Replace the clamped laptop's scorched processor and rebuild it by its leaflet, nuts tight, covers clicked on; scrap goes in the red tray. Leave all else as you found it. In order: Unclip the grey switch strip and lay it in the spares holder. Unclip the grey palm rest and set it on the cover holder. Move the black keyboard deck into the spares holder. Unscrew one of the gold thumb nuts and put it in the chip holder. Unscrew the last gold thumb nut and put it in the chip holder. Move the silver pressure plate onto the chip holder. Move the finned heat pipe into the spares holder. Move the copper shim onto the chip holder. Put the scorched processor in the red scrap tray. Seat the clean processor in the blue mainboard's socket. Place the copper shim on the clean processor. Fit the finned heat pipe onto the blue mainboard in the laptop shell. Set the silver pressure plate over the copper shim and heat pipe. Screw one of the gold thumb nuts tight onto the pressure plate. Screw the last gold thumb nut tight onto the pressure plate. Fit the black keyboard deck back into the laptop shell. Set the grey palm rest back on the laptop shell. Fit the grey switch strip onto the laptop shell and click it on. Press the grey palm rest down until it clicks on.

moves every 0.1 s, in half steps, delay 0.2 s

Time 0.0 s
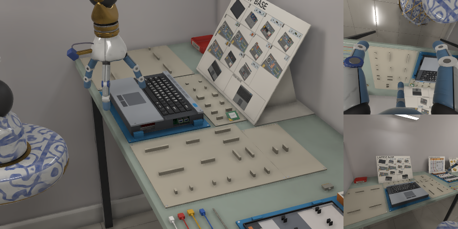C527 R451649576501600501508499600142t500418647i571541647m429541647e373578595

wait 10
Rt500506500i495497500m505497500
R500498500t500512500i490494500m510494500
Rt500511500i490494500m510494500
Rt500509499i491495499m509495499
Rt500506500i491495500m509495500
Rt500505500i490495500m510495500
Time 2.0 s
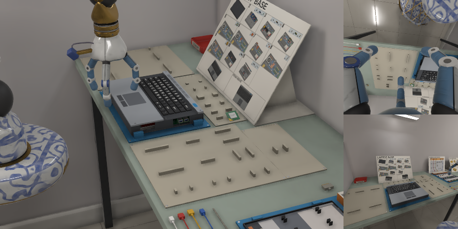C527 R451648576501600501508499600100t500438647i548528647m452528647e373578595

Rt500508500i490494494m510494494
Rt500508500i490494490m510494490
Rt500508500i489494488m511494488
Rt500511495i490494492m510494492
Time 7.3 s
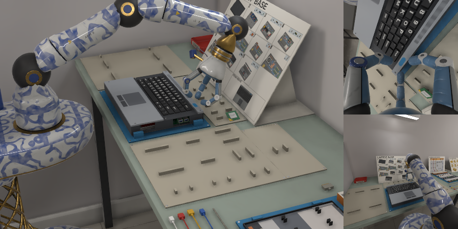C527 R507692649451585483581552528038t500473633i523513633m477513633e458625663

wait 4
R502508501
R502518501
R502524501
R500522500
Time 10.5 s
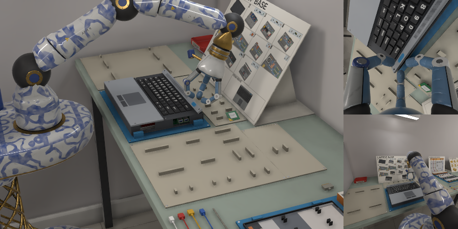C527 R508691647461591487586541529026t500478631i517510631m482510631e454618663

R501498485511500465500
R501498485510500467500
R501498489509500473500
R501498494506500483500
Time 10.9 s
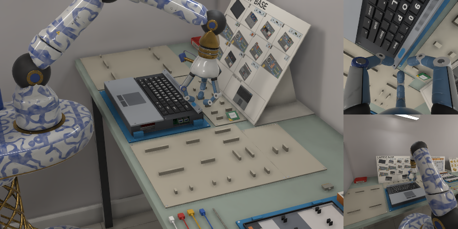C527 R509691644486599495594515532032t500476633i520512632m479512632e443604661

R500500496502500492500
hold
hold
hold
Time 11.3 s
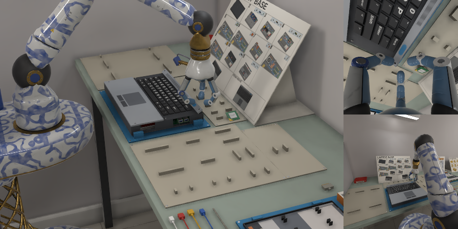C527 R510691643499600500595501532032t500476633i521512632m479512632e438598659

hold
R497506501504500488500t500497500i503502500m497501500
R496512500508500479500
R494514499510500476500m498501500
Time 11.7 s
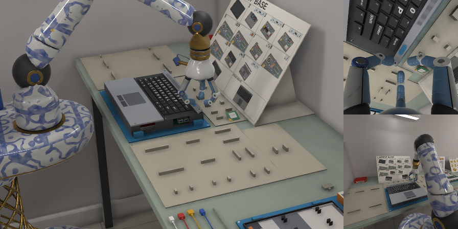C527 R510691643500600500595500532032t500476633i521512632m479512632e437598659

R498516499507500477500
R498516499504500487500
R498512499
R500506500
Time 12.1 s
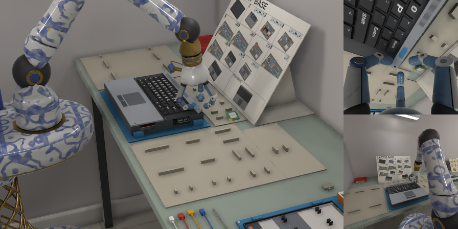C527 R509695643516599505593483531038t500473633i523514632m477513632e432593656

hold
hold
Rt500506500i496498500m504498500
hold
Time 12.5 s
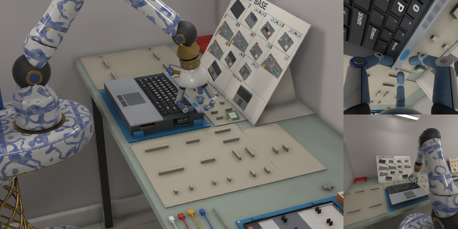C527 R509696643518598506593481531038t500473632i523514632m477513632e432593655

Rt500505500i496498500m504498500
Rt500503500i496497500m504498500
Rt500502500i496497500m504498500
Rt500499500i499499500m501499500
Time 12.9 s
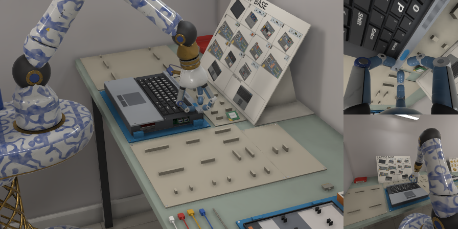C527 R509696643518598506593481531028t500479633i520512632m481511632e432593656

Rt500500499i498499498m502499498
Ri497498498m503498498
Rt500503499i497498498m503498498
Rt500502499
Ri498499500m502499500
